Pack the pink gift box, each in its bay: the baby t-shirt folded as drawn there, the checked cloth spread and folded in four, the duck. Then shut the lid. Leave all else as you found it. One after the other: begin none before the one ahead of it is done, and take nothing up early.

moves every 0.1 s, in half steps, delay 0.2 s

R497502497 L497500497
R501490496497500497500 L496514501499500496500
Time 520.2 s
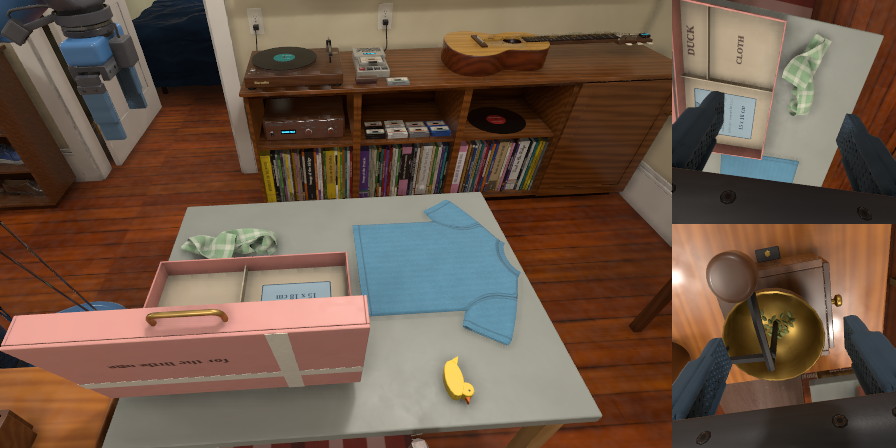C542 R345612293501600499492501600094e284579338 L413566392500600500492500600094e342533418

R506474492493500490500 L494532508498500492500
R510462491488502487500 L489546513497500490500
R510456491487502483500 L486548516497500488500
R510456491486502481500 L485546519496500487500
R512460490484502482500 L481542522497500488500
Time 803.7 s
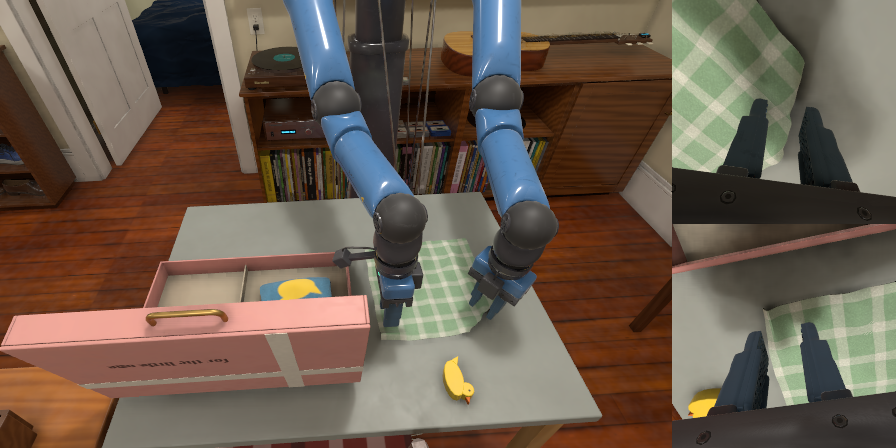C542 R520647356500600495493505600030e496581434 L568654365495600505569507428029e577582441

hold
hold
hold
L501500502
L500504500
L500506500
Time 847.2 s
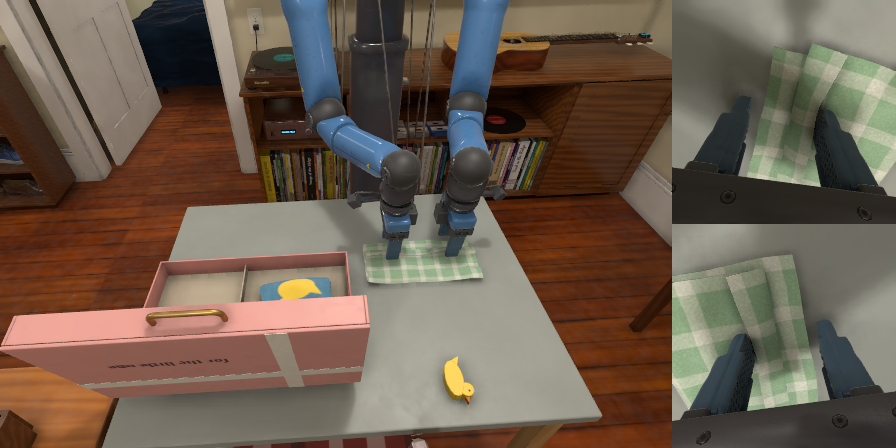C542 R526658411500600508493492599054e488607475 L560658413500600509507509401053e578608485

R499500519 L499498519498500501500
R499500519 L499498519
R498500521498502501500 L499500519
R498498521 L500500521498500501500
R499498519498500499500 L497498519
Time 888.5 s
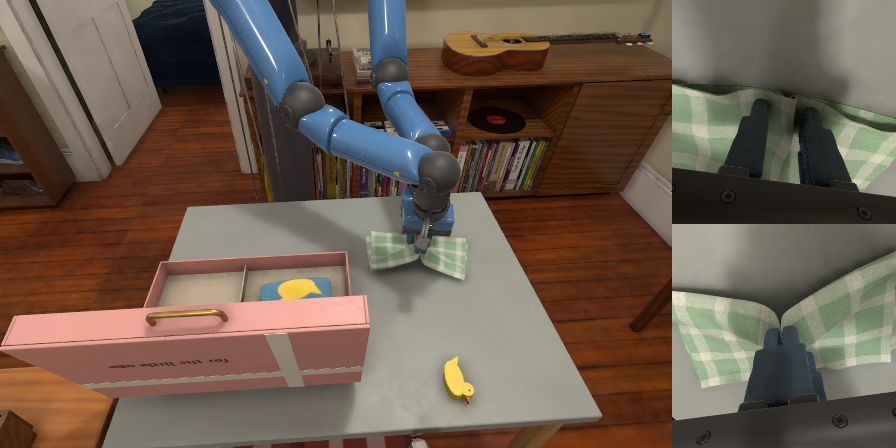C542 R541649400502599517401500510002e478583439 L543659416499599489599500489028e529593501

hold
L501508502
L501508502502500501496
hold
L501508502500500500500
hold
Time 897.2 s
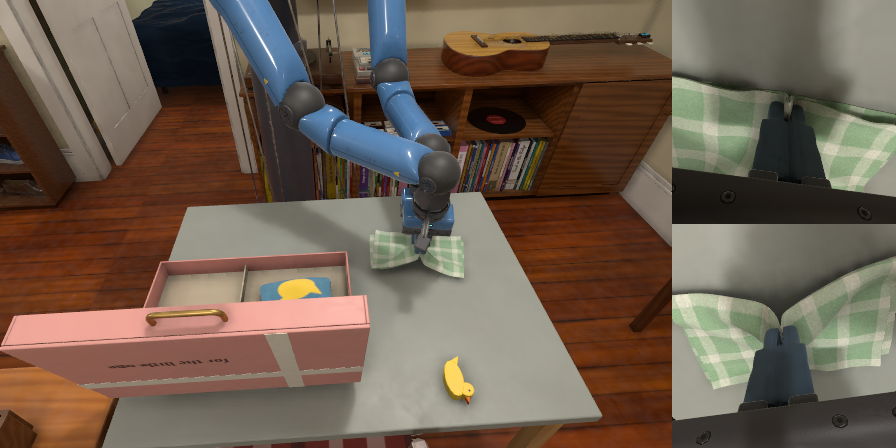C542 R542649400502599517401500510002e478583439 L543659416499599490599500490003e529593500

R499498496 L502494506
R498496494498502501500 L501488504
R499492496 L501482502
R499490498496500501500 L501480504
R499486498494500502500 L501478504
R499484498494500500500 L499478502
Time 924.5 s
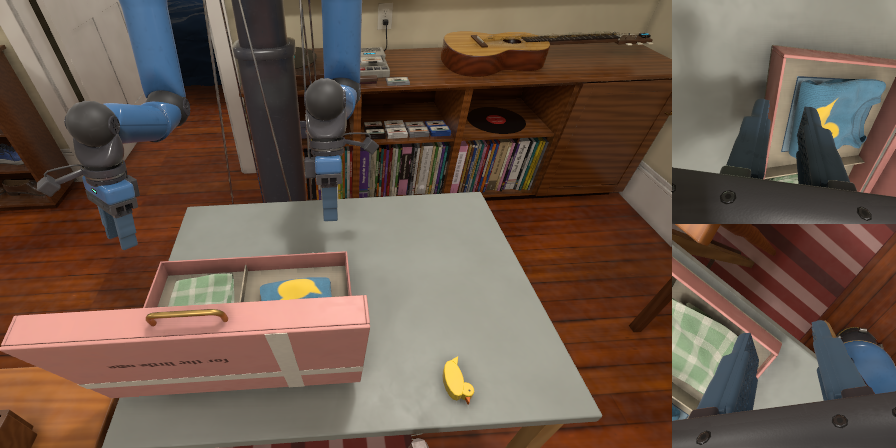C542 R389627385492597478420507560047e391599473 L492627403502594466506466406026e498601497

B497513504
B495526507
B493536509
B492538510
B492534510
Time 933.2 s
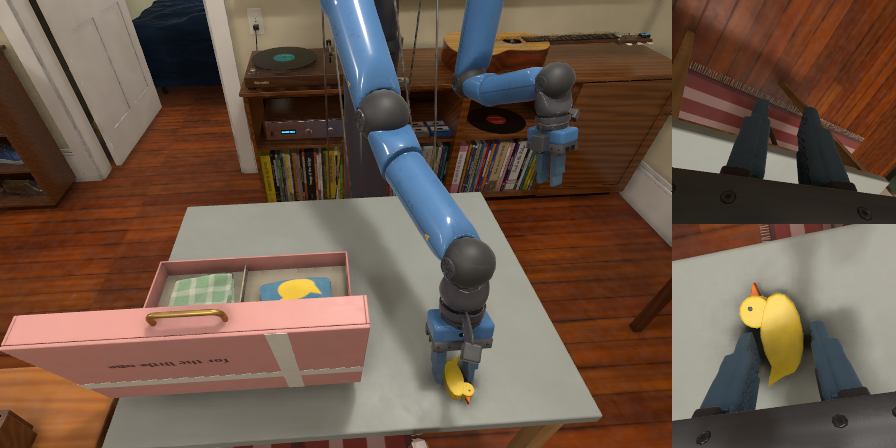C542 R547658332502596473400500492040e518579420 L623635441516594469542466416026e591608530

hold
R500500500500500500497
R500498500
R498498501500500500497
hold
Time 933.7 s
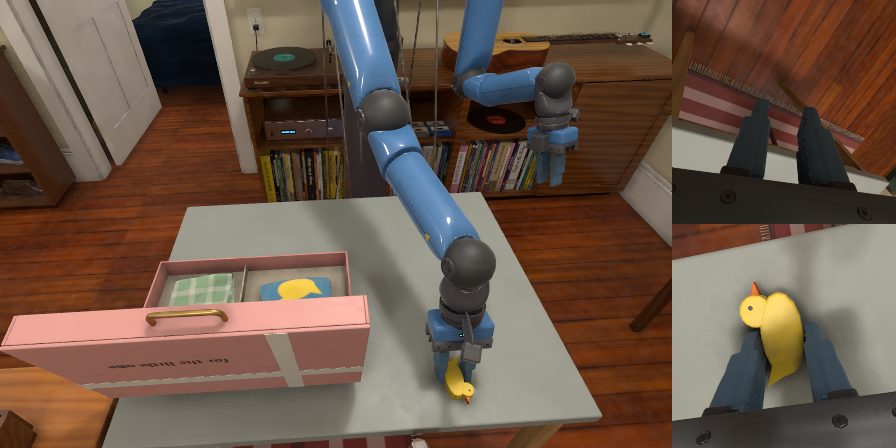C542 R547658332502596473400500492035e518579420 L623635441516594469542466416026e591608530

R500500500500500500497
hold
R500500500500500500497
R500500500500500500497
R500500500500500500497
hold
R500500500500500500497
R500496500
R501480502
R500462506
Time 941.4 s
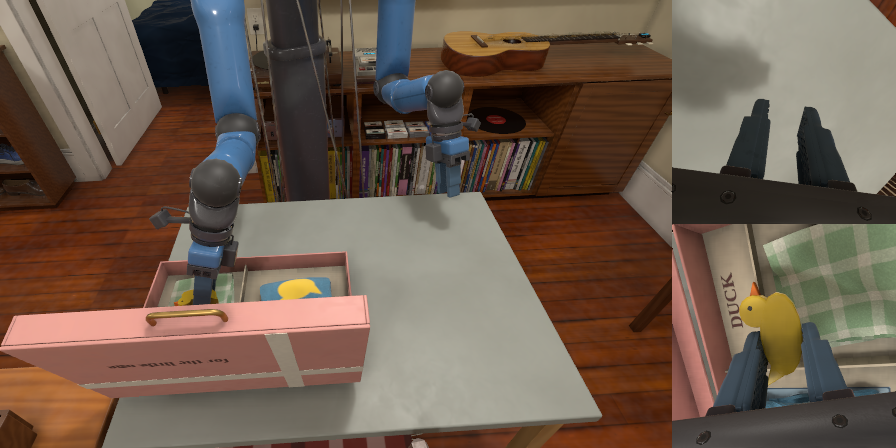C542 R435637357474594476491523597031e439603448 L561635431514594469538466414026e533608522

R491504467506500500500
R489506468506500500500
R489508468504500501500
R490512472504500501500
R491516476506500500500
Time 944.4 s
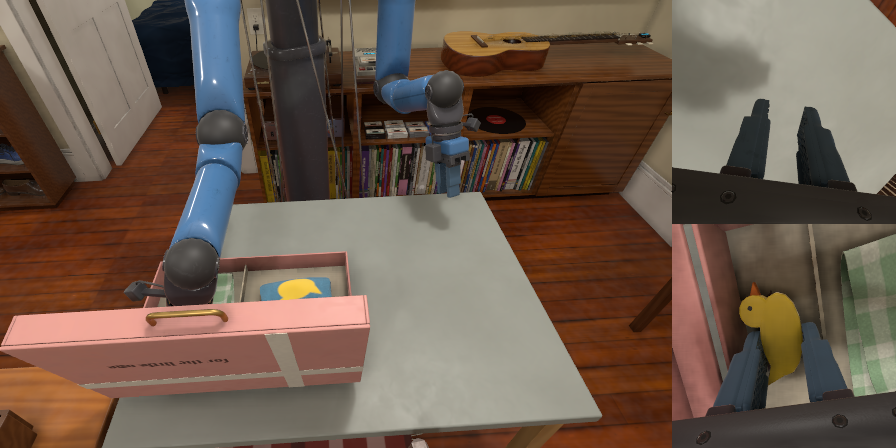C542 R428655339473596489492509599031e438591425 L561635431514594469538466414026e533608522

hold
R500502500
R500500500
hold
hold
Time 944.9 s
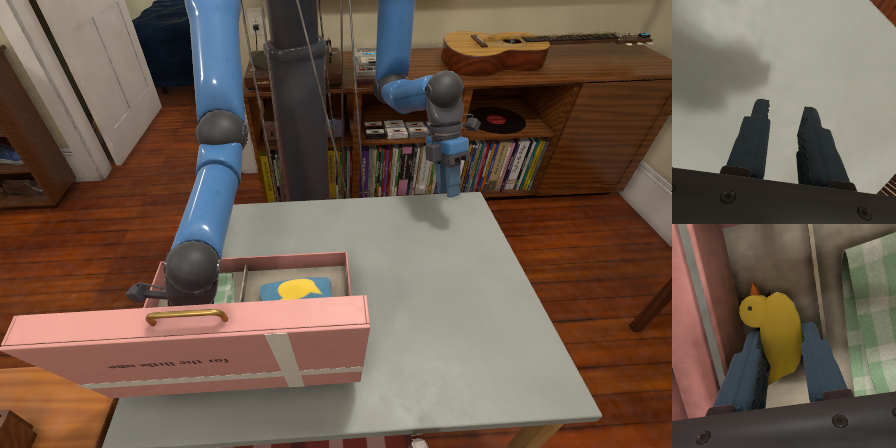C542 R428656339473596489492509599031e438590424 L561635431514594469538466414026e533608522

R500500500
R500502500501500498506
hold
R500502500500500500500
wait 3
R501490502
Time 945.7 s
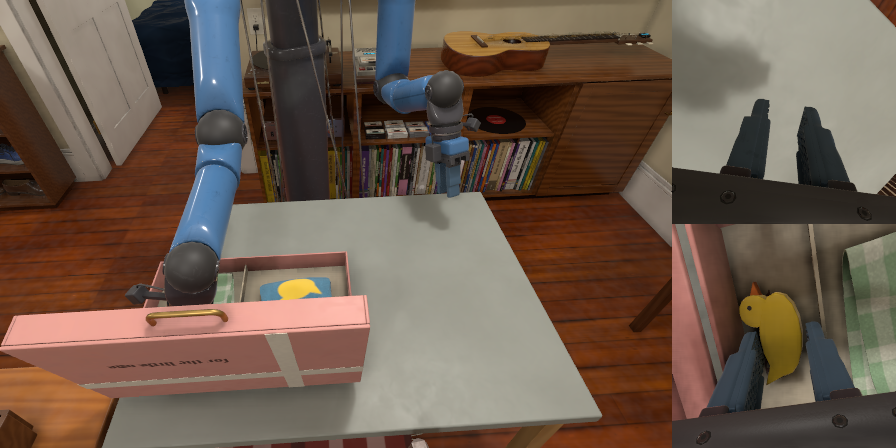C542 R428656339474596490492509599037e438590424 L561635431514594469538466414026e533608522

R502480501
R505474503
R505474505
R507472504498500501500
R507470504496500501500
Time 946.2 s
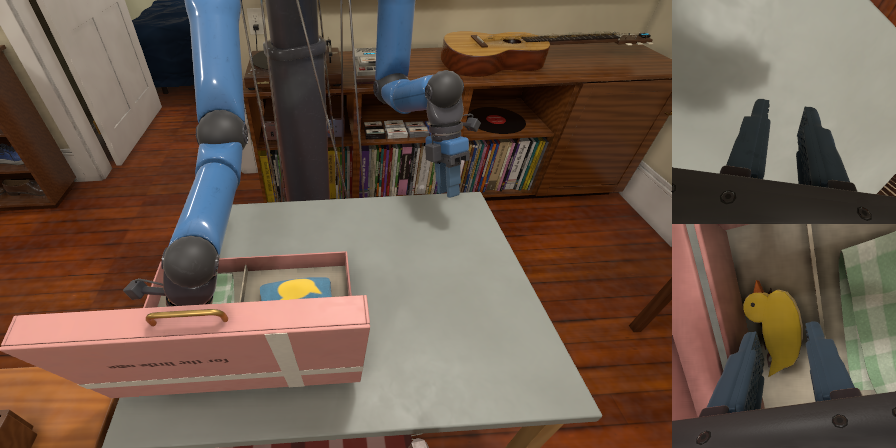C542 R429653339474596489492509599037e439591425 L561635431514594469538466414026e533608522

R506470507496500499500
R507472509496500499500
R507472509496500499500
R507474510496500499500
R507478510496500501500
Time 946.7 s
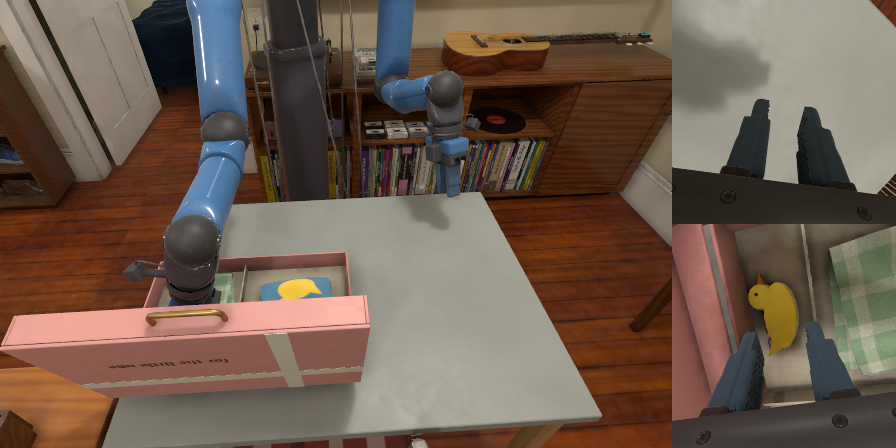C542 R431645341474596486492512599037e439593428 L561635431514594469538466414026e533608522

R507482509496500501500
R504488505
hold
hold
hold
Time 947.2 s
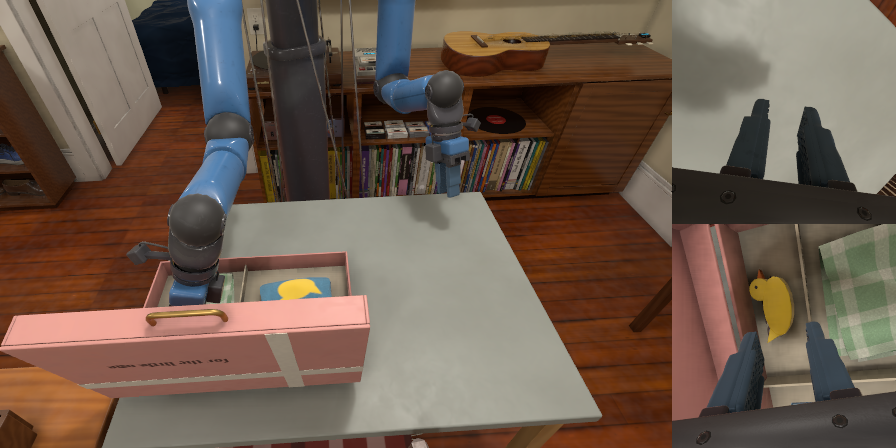C542 R432640343474595483491516598037e440595432 L561635431514594469538466414026e533608522

hold
hold
R500490500e500490500 L500490500e500490500
R500474500e500476500 L500474500e500476500
R500460500e500464500 L500460500e500464500
R501450502e500460500 L501450502e501460498
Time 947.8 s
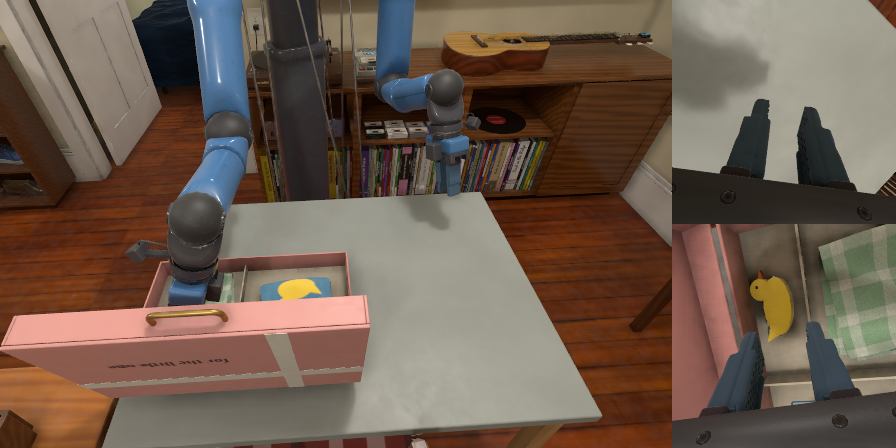C542 R432638343474595483491515598037e440595432 L561633431514594469538466414026e533607522

R501450502e499458498 L501450502e501460496
R500458500e500460500 L500458500e500460500
R500462500e500460500 L500462500e500460500
R500460500e500460500 L500460500e500460500
R498466501e500460500 L500466500e499460502
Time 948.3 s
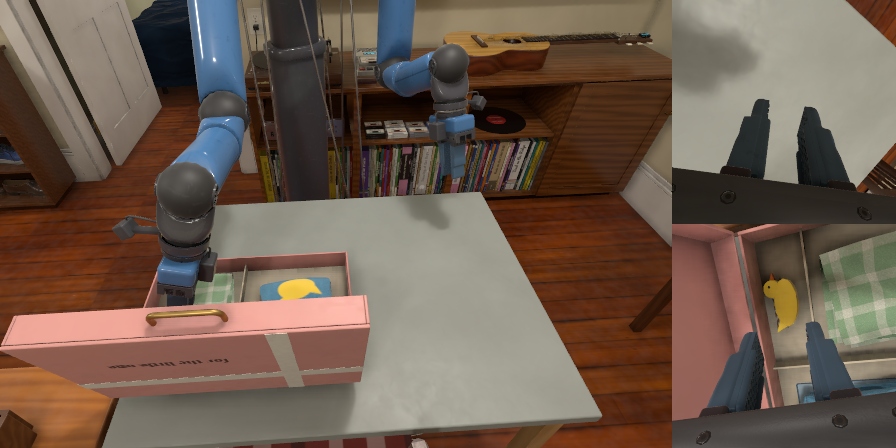C542 R432626343474595483491516598037e440584432 L561621431514594469538466414026e533597521

R498480501e499466502 L498480501e498466507
hold
hold
R502498499 L502498499
hold
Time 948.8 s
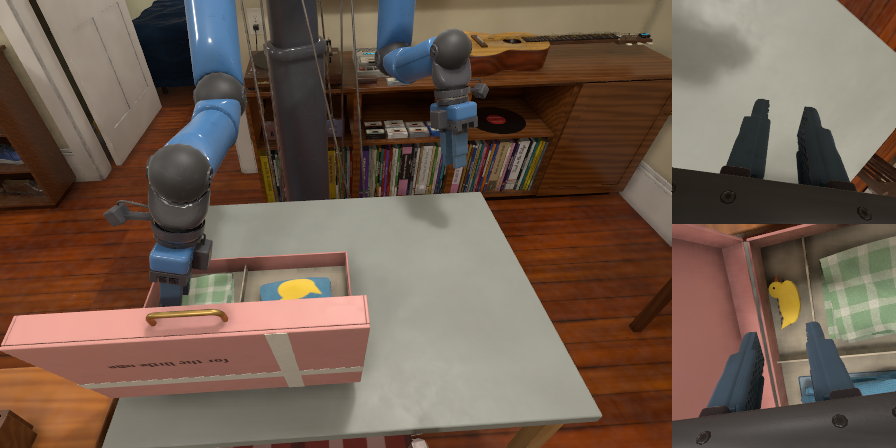C542 R432620343474595483492515598037e439575432 L561615431514594469538466414026e533588522

hold
R507482509493500496497
R513464515487498491500
R517454516484498488500
R518450514482498488500
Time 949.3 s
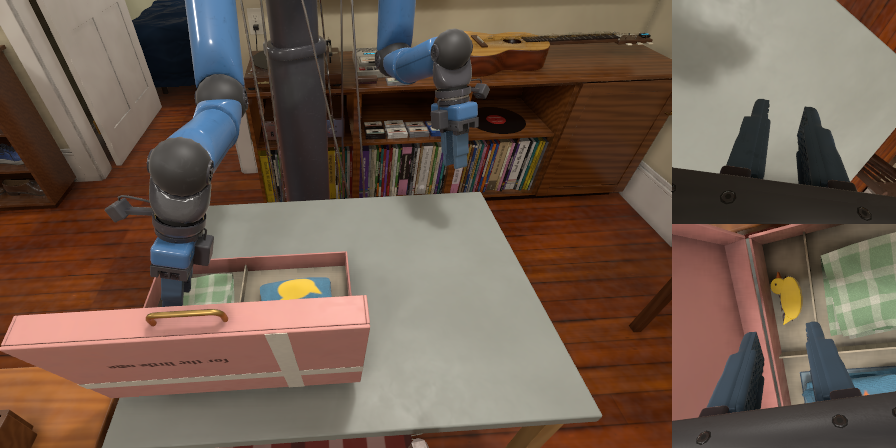C542 R434617344476595479492519598037e439576433 L561615431514594469538466414026e533588522

R520446511482496486497
R523444506482496486500
R523442500482496486497
R524438497484496488500
R524434491487496489500
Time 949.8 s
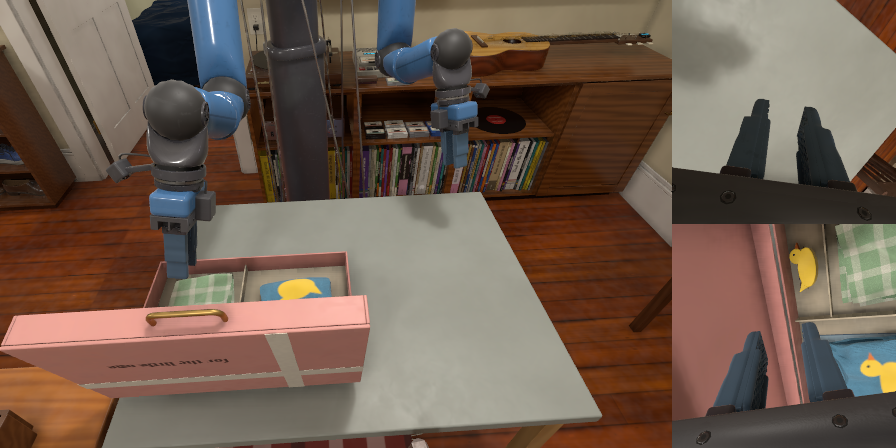C542 R439603347488592462492537593028e438580441 L561615431514594469538466414026e533588522

R527432484489496491500
R527434478492496492500
R527434472492496492500
R526440468496498493500
R525444464498498494500
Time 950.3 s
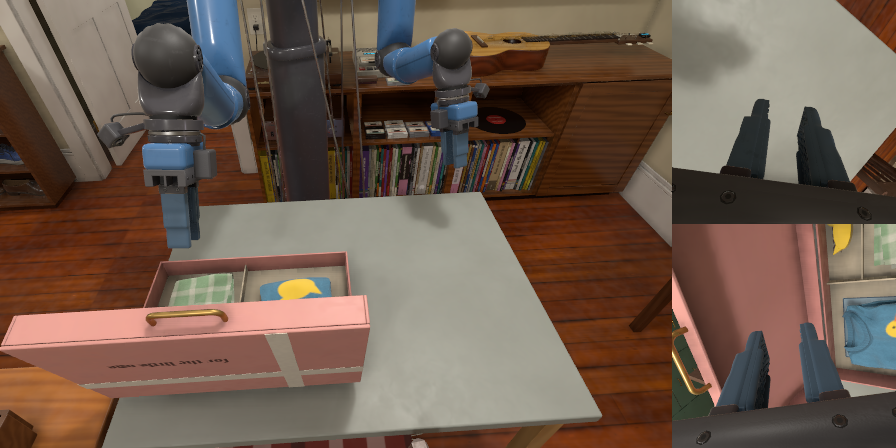C542 R446585343498588452492548587028e439579438 L561615431514594469538466414026e533588522

R525450458503498495500
R524456452503498497500
R521468448504498499500
R516484448506498498500
R513496449506500498500
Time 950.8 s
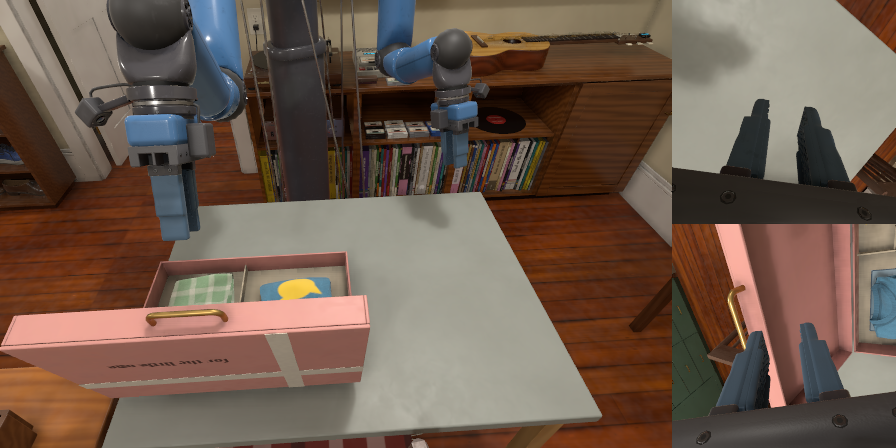C542 R453571331503588452493548588028e442569423 L561615431514594469538466414026e533588522

R509504452506500500500
R508512454506500500500
R505514459506500500500
R501508475
hold
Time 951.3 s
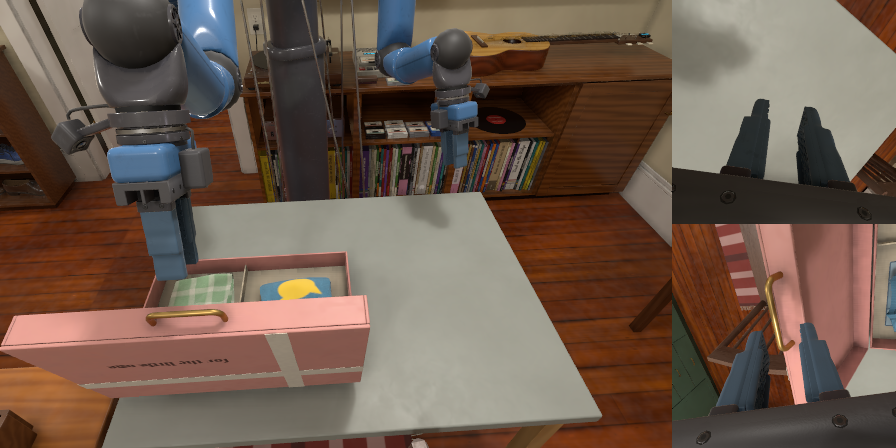C542 R456572318503591459493542591028e444559412 L561615431514594469538466414026e533588522

hold
hold
hold
R500500500
R501504498
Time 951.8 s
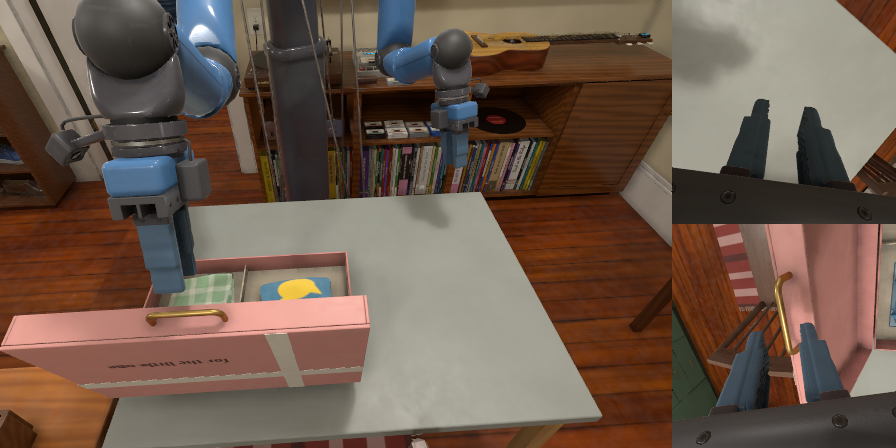C542 R456572316503591459493541591028e444556410 L561615431514594469538466414026e533588522

R501512496
R502518493500500500497
R502520491
R501520489
R501522489
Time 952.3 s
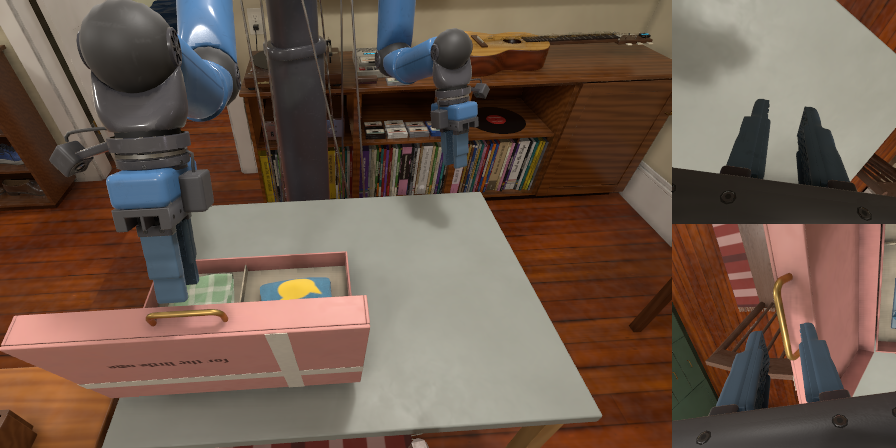C542 R457575314503591459493541591028e444556410 L561615431514594469538466414026e533588522

R501524489500500500497
R502524491
R500520492
R500518492
R500512494
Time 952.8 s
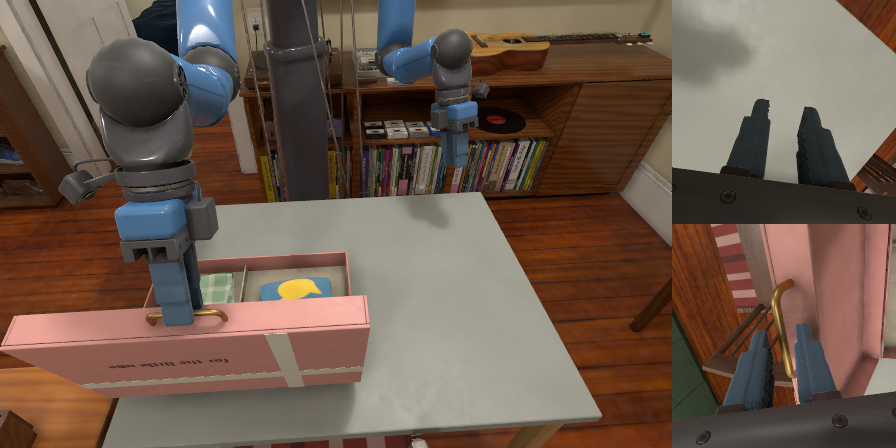C542 R457582311503591459493541591022e444556409 L561615431514594469538466414026e533588522

hold
hold
R500504500
hold
R499504498500500500497
hold
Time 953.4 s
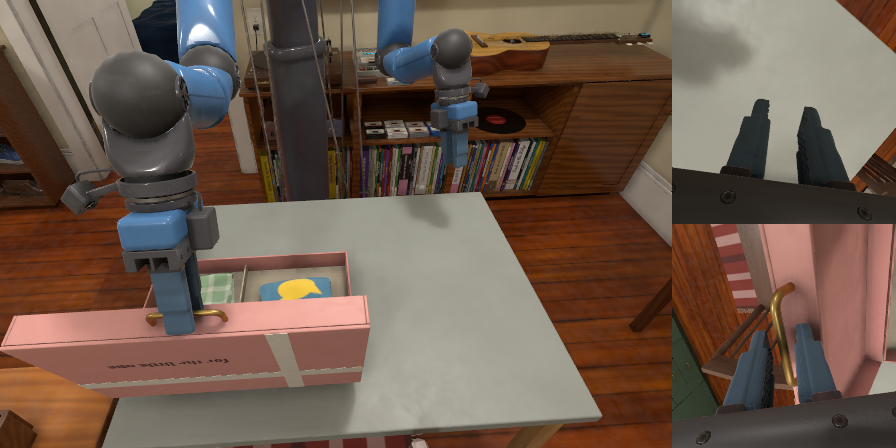C542 R457584310503591459493541591022e444556409 L561615431514594469538466414026e533588522

hold
hold
R500502500502500499497
hold
R501500502500500500497
hold
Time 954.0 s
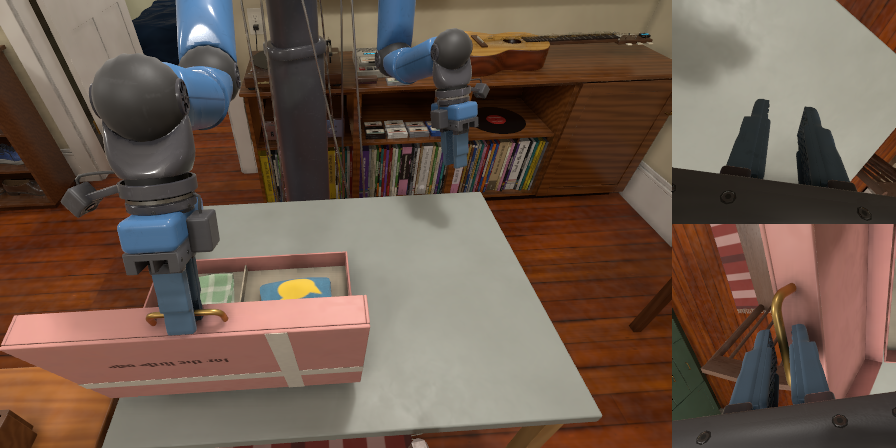C542 R457584310503591460493540591016e444556409 L561615431514594469538466414026e533588522

R500498500500500500497
hold
R500498500500500500497
hold
hold
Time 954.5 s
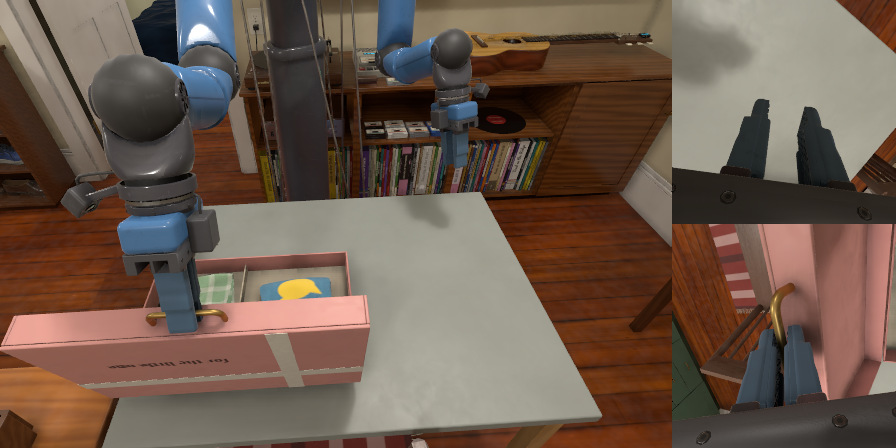C542 R457584310503592460493540591009e444555409 L561615431514594469538466414026e533588522

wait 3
R499498502
R498496507498498501500
R499494511496498501500
R497494511
R497494513498496501500
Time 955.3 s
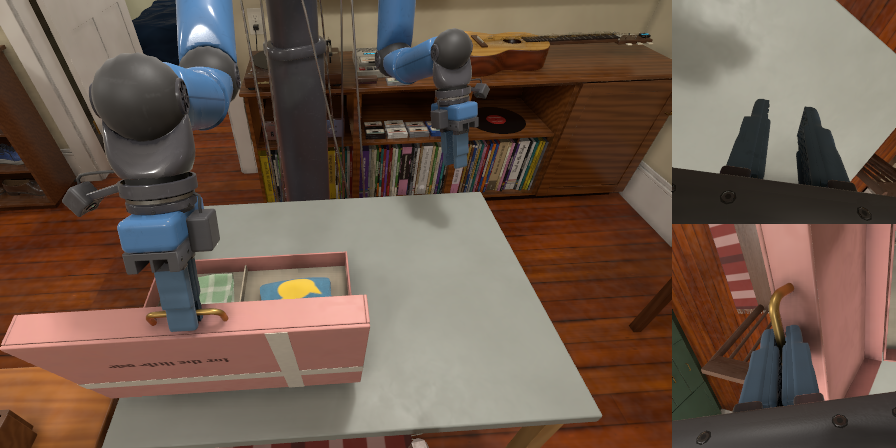C542 R457584310503591460494540591007e444556410 L561615431514594469538466414026e533588522

R497494513
R497494511497498503500
R496494509497498503500
R499494511
R497494513498496501500
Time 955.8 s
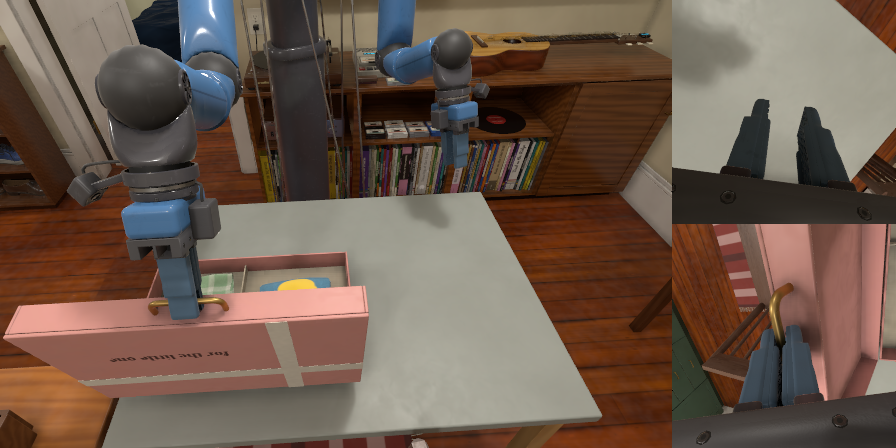C542 R457583314504590457493543590007e444560413 L561615431514594469538466414026e533588522

R497494513496496501500
R497494511
R497494511
R497494511499498502500
R497494513497498503500
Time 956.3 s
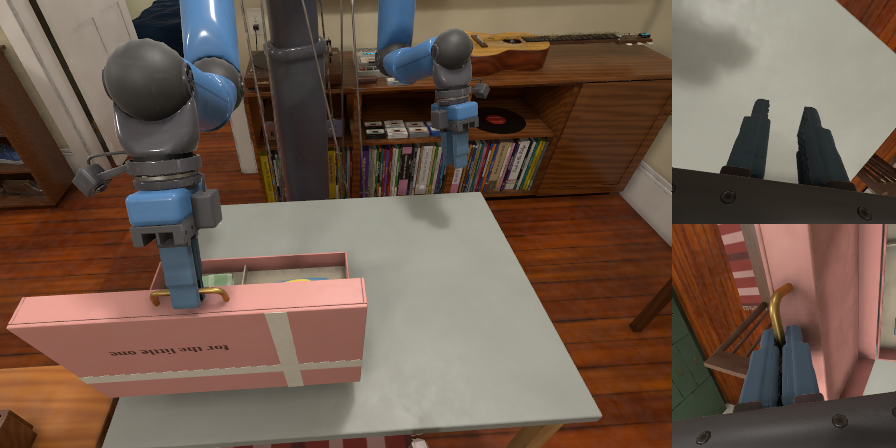C542 R456583317504589455493545589007e444562415 L561615431514594469538466414026e533588522

R499494513
R499494513499496502500
R499496513
R499496513499498502500
R497496513497498503500
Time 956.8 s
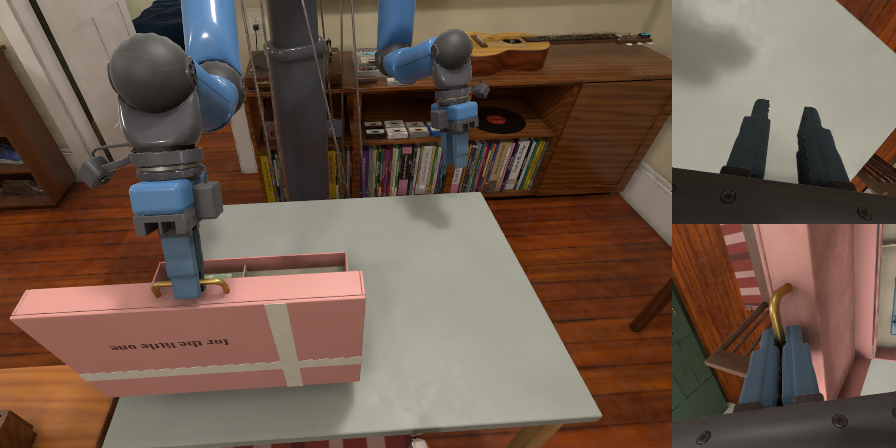C542 R456582319504589454493546589007e443565418 L561615431514594469538466414026e533588522

R497496513
R499496513499496502500
R499496511498496501500
R499496513
R497496513499498502500
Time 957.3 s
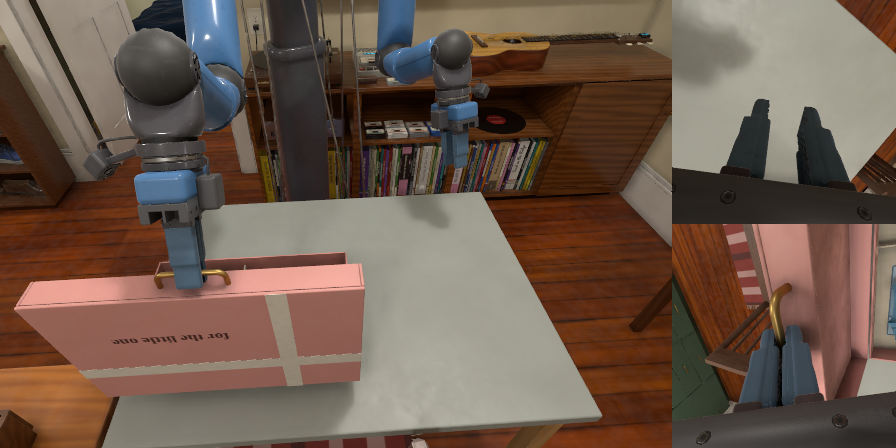C542 R456582322504588452493548588007e443567421 L561615431514594469538466414026e533588522

R497496513497498503500
R497496513
R499496513
R499496511499498502500
R498496509
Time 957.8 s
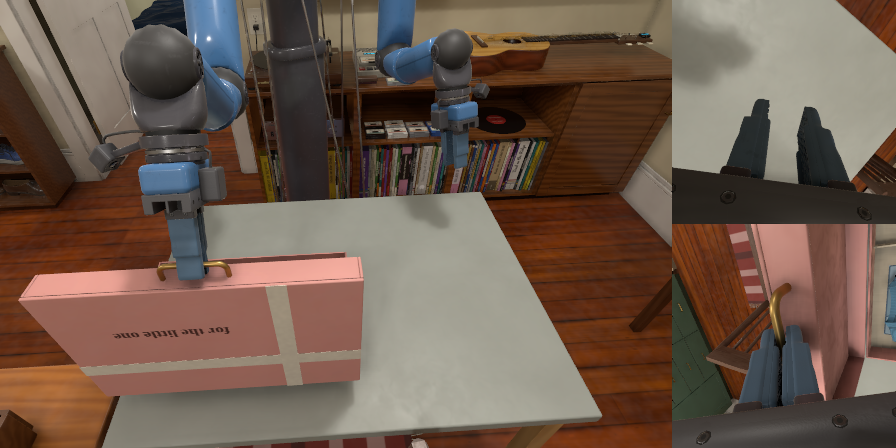C542 R455581326504587451493550587007e443570424 L561615431514594469538466414026e533588522

hold
hold
hold
R497496513497496503500
R498496521494496502500
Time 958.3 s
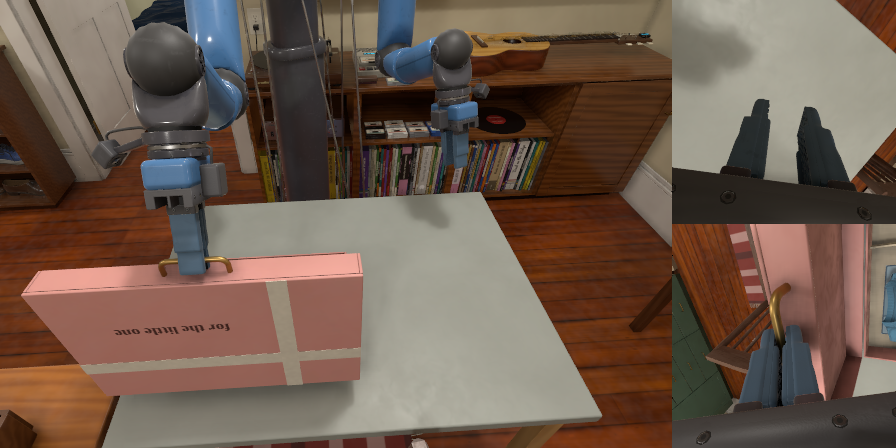C542 R455581327504587450493550586007e443570425 L561615431514594469538466414026e533588522

R497498526
R497498528494498502500
R495498528495498504500
R495498528495496504500
R495500528494496502500
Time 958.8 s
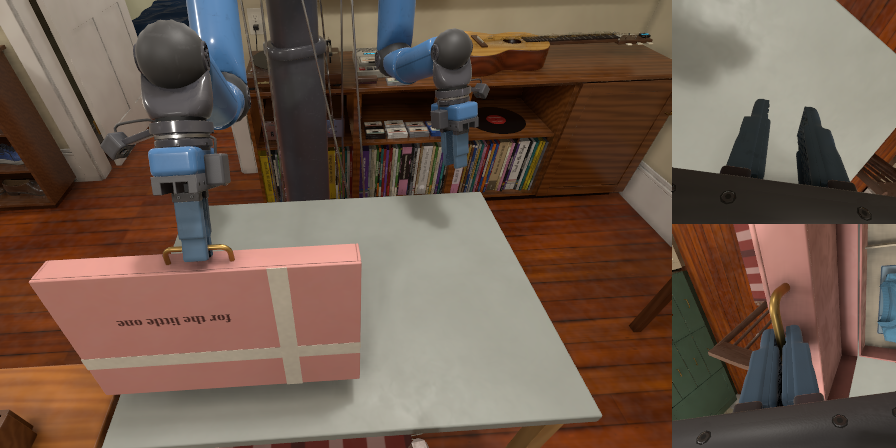C542 R455581333505584446493554584007e442574430 L561615431514594469538466414026e533588522

R496500530494498502500
R497502532494498502500
R497502532
R497504532495498504500
R497504532495498504500
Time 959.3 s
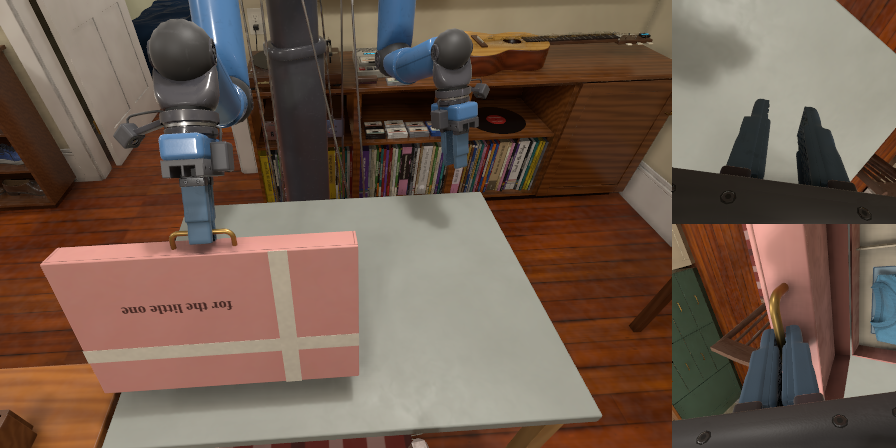C542 R454582341505581442493558581007e441579439 L561615431514594469538466414026e533588522

R495506535494498502500
R495506535494498502500
R495508535495498504500
R495508535495498504500
R496510537494498502500
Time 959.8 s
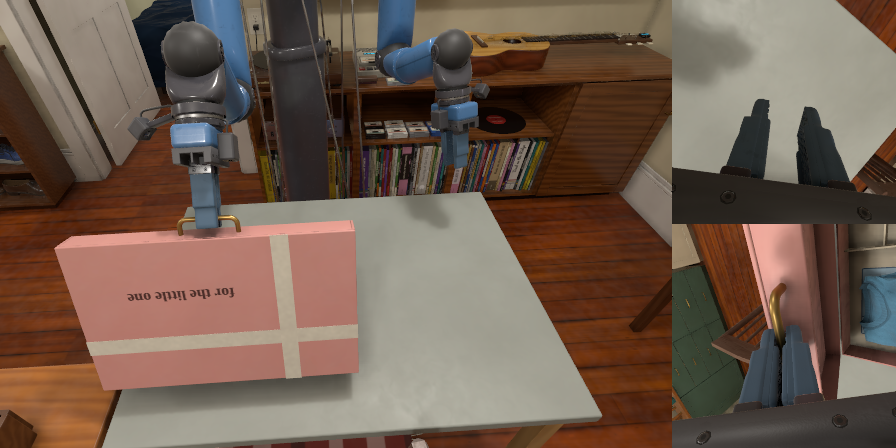C542 R453584349506578438493562578007e439583450 L561615431514594469538466414026e533588522

R495512535494498502500
R495512535494498502500
R495514535494498502500
R495516535494498502500
R495518535497500503500
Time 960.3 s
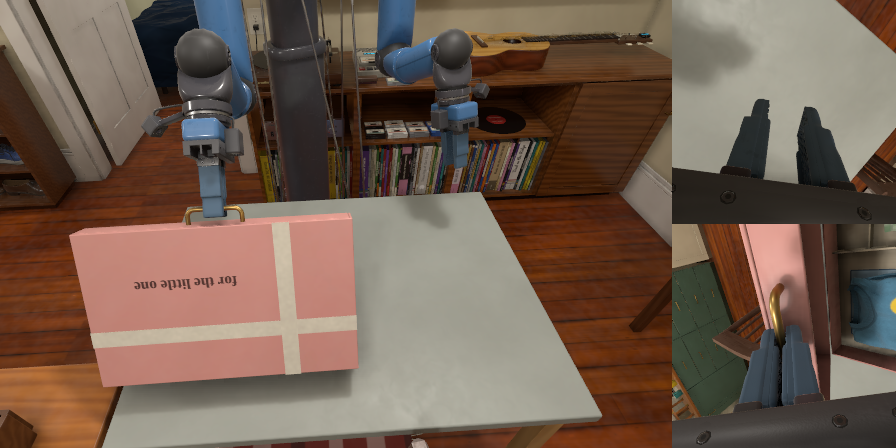C542 R452587359506574433493567574007e437587463 L561615431514594469538466414026e533588522

R493518535497500503500
R495520533
R495522533496498501500
R495522533
R495524533499500502500
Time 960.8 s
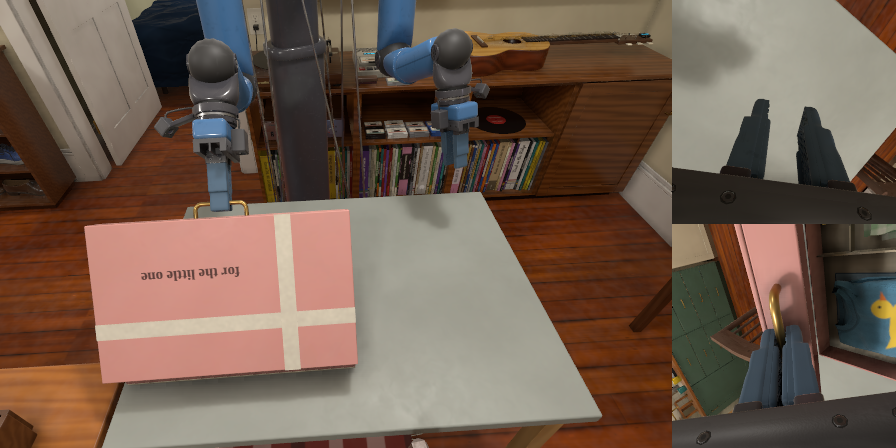C542 R451592368506572431493570571007e435588477 L561615431514594469538466414026e533588522

R496524530499500502500
R496526530
R495528528498500501500
R495528528496500501500
R495528526
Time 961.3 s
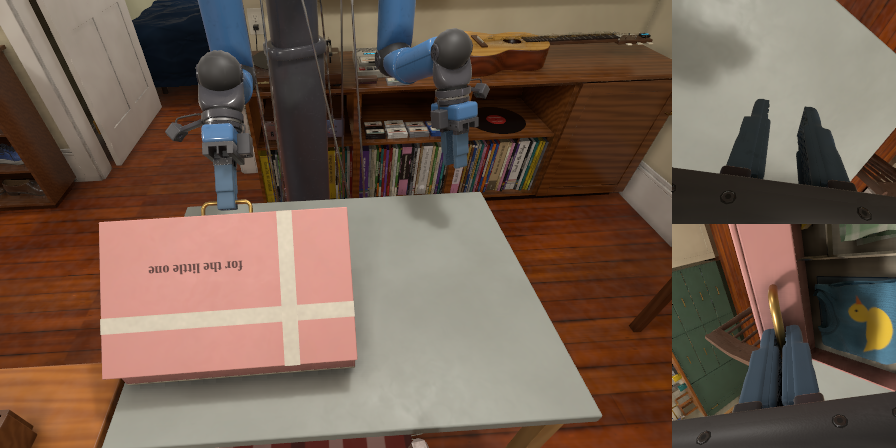C542 R450599376507570429493571570007e432587490 L561615431514594469538466414026e533588522

R494530524
R494530524
R496530522
R496530522
R496532522
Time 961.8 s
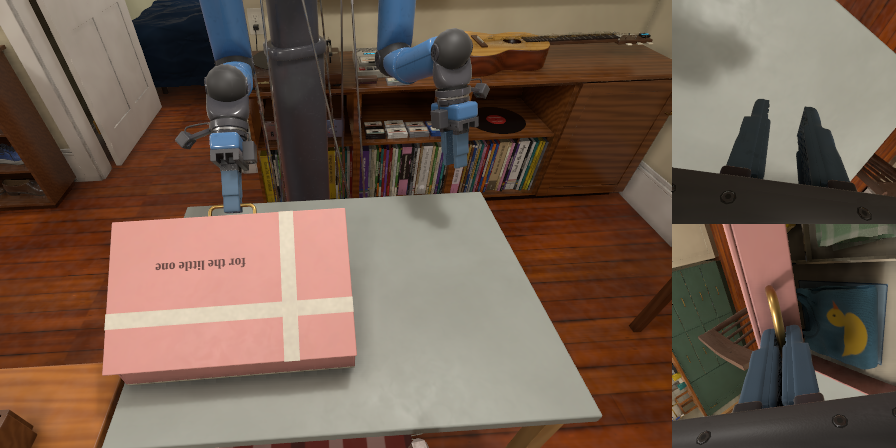C542 R450607383507569428493572569007e430585501 L561615431514594469538466414026e533588522

R497532519
R497532518
R497532518
R496532516
R497530513
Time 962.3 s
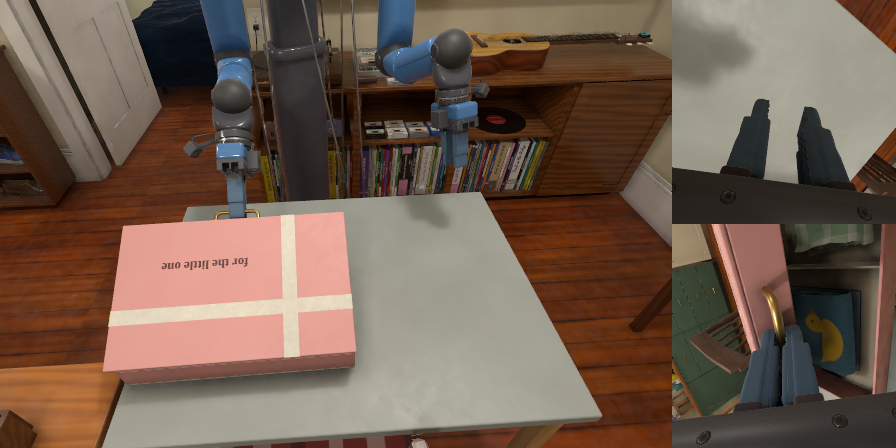C542 R449616389506569428493572569007e428583508 L561615431514594469538466414026e533588522

R497530513
R497528513
R497528511
R497528511
R498528509
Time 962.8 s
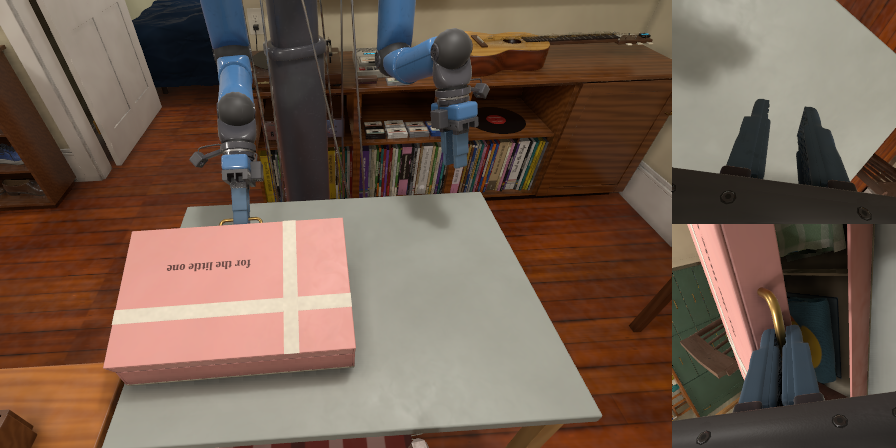C542 R449624393506569428493572569007e426581513 L561615431514594469538466414026e533588522

R498526509
R498524507
R498524507
R498524507
R497522505
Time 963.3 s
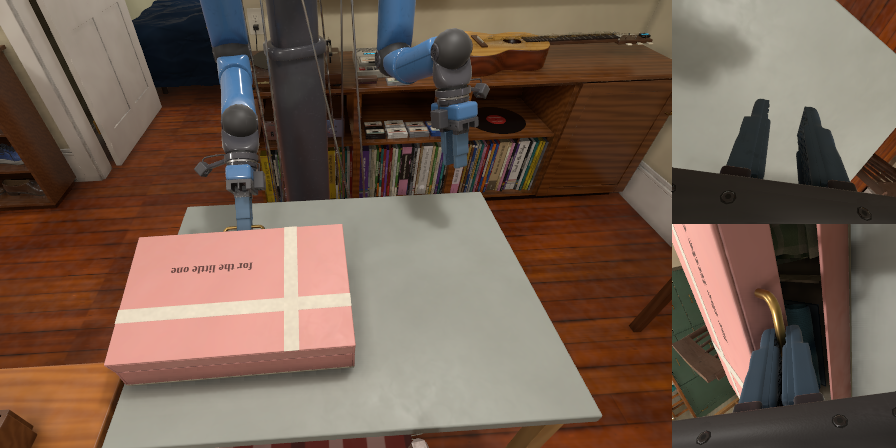C542 R448632395506569428492572569007e426580514 L561615431514594469538466414026e533588522

R499512502
hold
hold
R498500501
R498502501
R498504501
